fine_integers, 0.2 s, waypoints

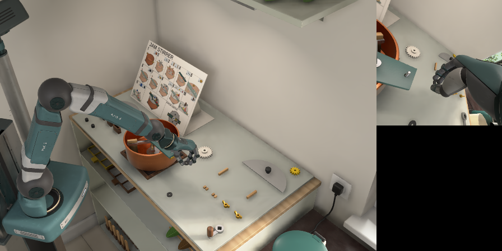R 486 317 127, 1 0 -100, 82 58 1, 11, tips 16 32 124, 24 57 125, 5 60 125. Base. Camera 836 -791 1270, -22 74 -64, 96 26 -4
48586,31690,12733,14405,27830,123,1135,1601,3234,12378,2387,5749,12472,535,5988,12516,0,0,0

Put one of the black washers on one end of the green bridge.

43937,33710,15817,13315,28411,-34,0,1763,5246,11642,2202,4836,12139,537,4787,11955,6,0,1
